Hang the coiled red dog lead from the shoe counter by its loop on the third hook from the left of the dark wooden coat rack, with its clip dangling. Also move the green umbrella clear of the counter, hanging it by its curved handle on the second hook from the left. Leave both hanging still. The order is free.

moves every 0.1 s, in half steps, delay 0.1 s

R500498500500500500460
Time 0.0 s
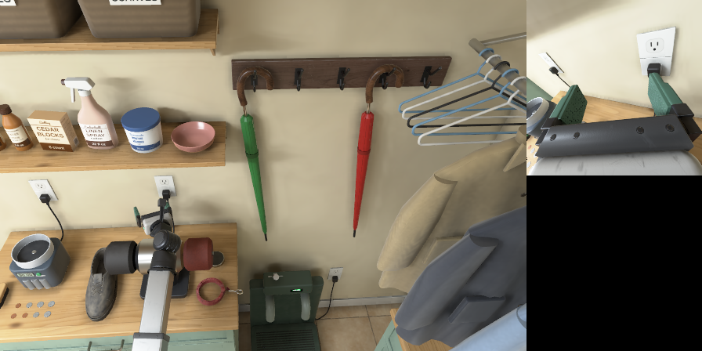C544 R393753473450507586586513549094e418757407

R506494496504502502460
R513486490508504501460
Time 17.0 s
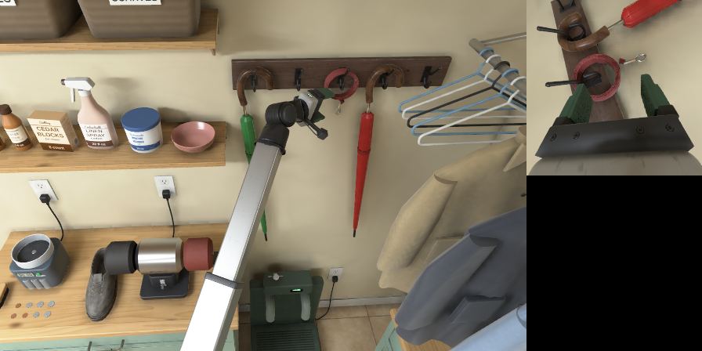C544 R544655496576513563482598502074e500662445

R469504475505498461500
R467502474505496461500
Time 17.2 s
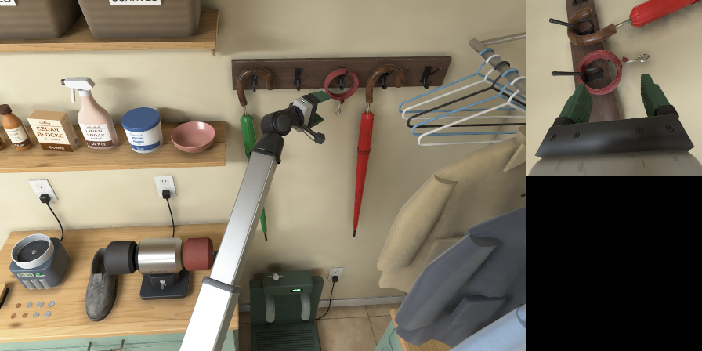C544 R542656493577501564495600504074e497668442

R467502476505496461500
R466504478503494460500
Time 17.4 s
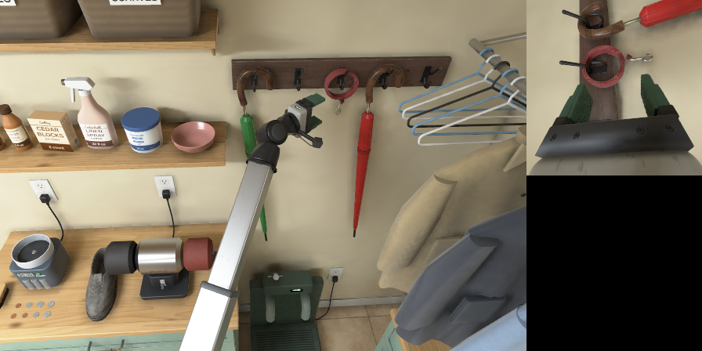C544 R538656490576490565509599506074e495674439

R466506478501494461500
R467506476499494461500
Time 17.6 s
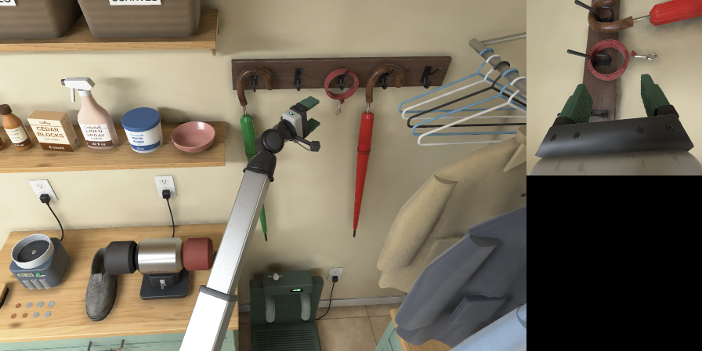C544 R535657488572479566522597507074e493680435

R467506476497492460500
R467506476496492462500
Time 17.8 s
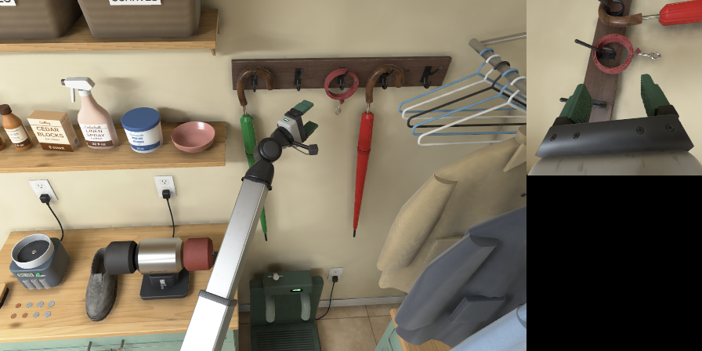C544 R532658486567470568535593507074e492685432

R464506477495490464500
R463506480494490463500
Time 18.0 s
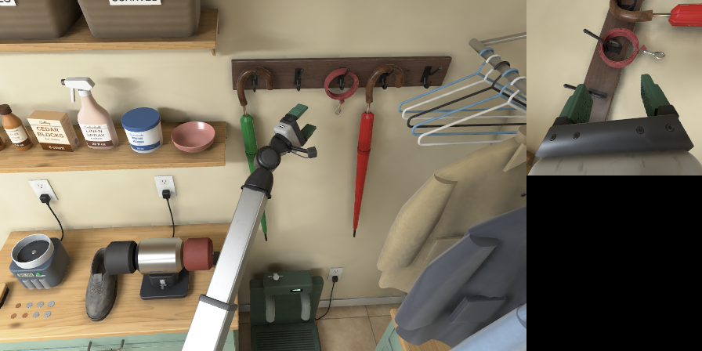C544 R529659483561463570546588507074e492689428

R464508483492490462500
R465510486489490463500
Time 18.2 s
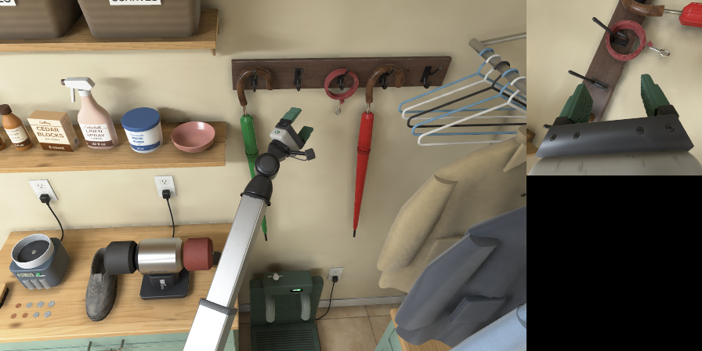C544 R525660481553457573558581506074e492693425

R464510488489490463500
R461510489486490464500
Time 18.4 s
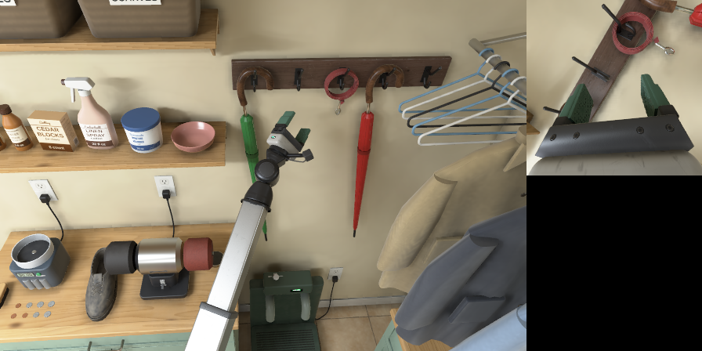C544 R521661480544454577567574505074e493695422

R461510490484490465500
R460510492484488465500
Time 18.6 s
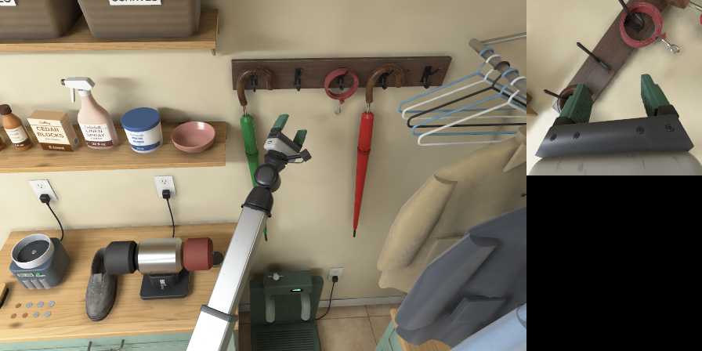C544 R518662479536453581576565504074e493697419

R461512495481488466500
R460514499481488468500
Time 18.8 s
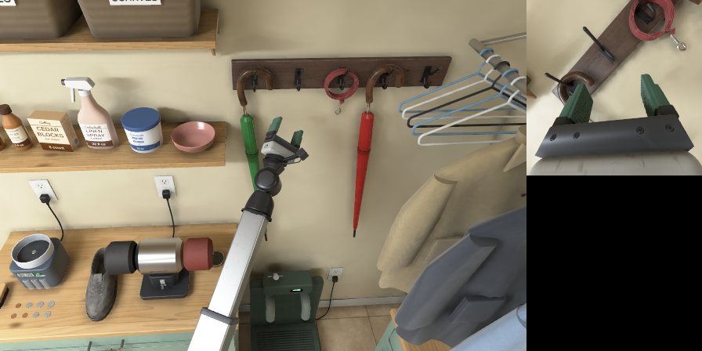C544 R514664478527454584583556504074e493698416

R461514501478490469500
R460514503478490469500
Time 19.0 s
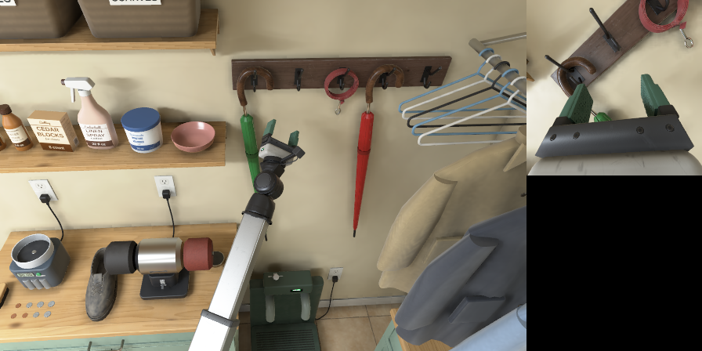C544 R510665478519457588588547504074e493698414

R460514503476490469500
R459516505475490471500
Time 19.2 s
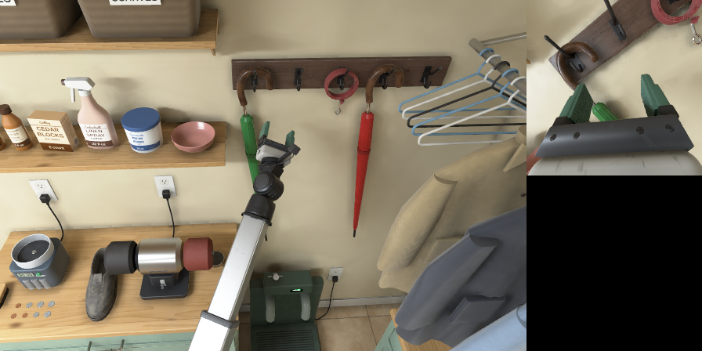C544 R506667478512463592593537503074e493697413

R460518508473490472500
R459518511473492472500
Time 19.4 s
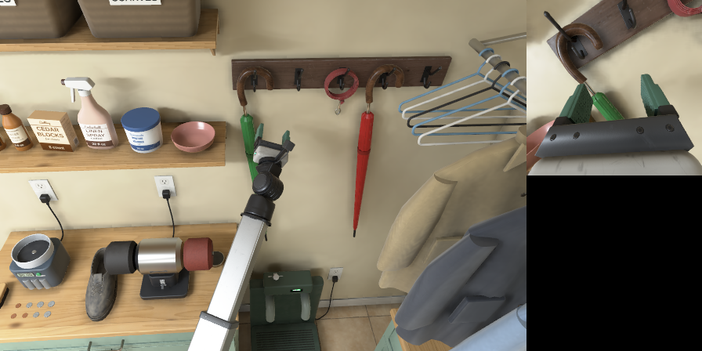C544 R502669479505471595596528503074e492696412

R459518511472492473500
R458518513472494473500
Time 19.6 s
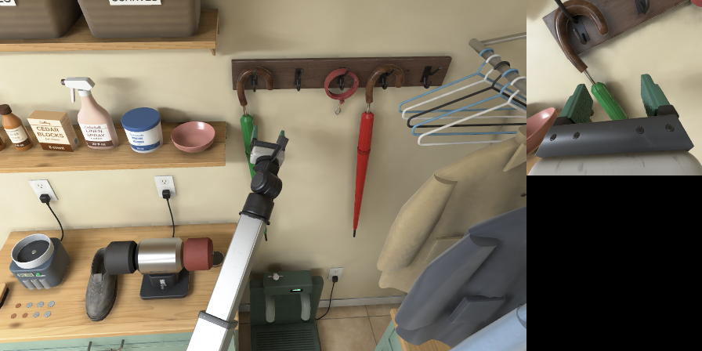C544 R498671480500479598598518504074e491694412

R461518512471494475500
R462518515470494477500
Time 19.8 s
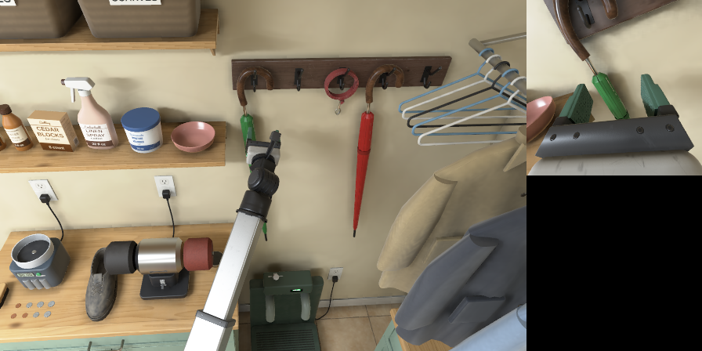C544 R494673481497489599599510504074e488691412

R466520519470496479500
R467520523472498480500
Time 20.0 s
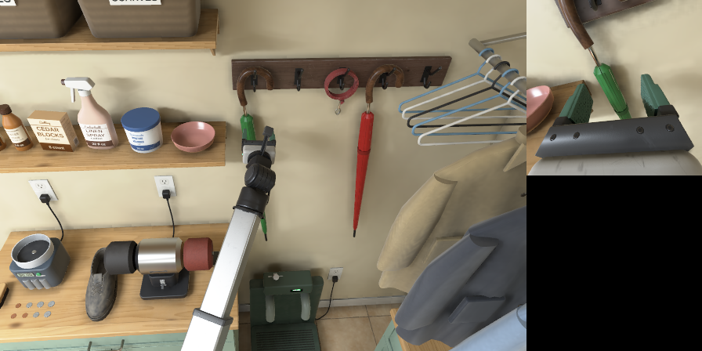C544 R491675483495500600600503505074e486688414

R466522530473498481500
R468522537474498483500
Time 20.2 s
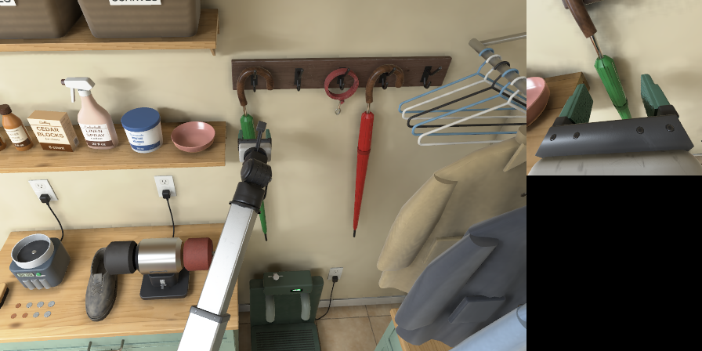C544 R487678485495509599600496506074e483686416

R475522550477500486500
R480520559483500489500
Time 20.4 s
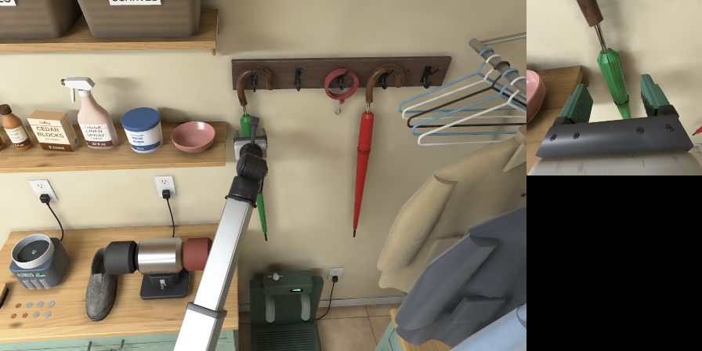C544 R485680490495518598599491506074e481684421

R486518566490500494500
R491516563
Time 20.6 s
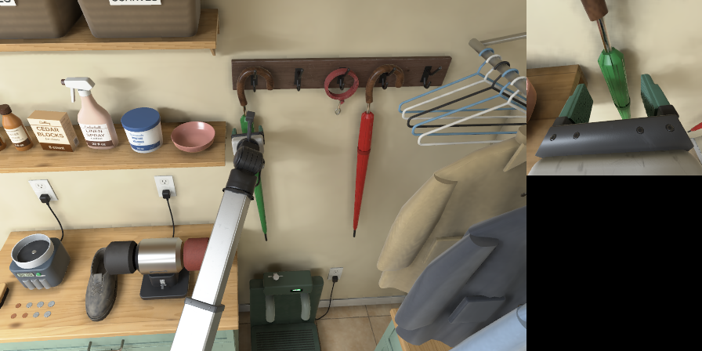C544 R483682496496522598599489507074e479684428

R497514561
R498510558
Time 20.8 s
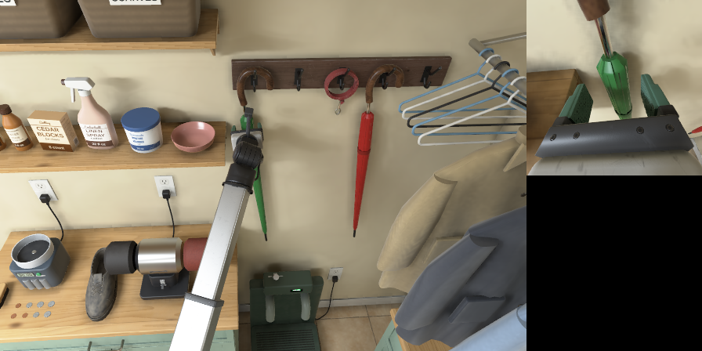C544 R483684502496522597599489507074e479685434

R497508549
R498506538
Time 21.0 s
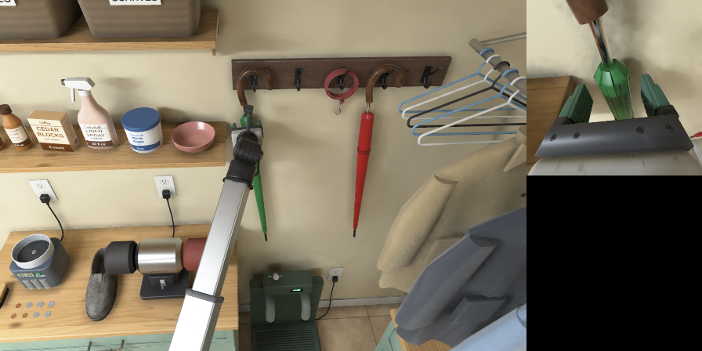C544 R483685508496522597599489507074e479686439

R498504521
hold
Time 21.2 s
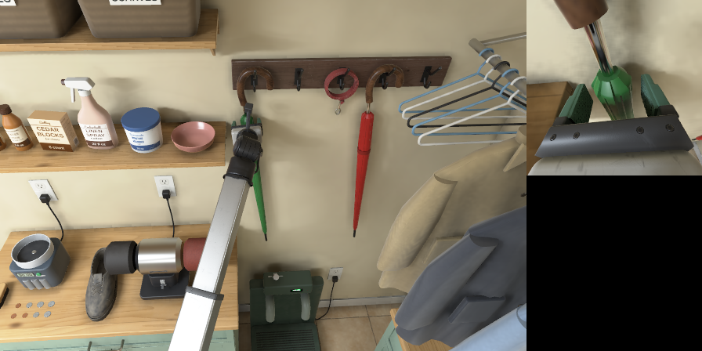C544 R482685510496522597599489507074e479687442

hold
hold
hold
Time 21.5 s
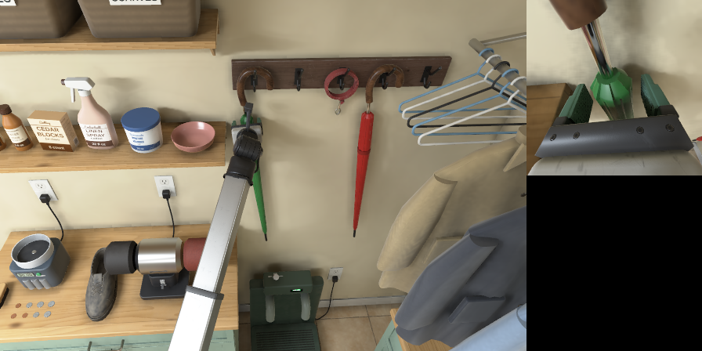C544 R482685510496522597599489507074e479687442

R498498499500500500460
R498498499500500500460
R500498500500500500460
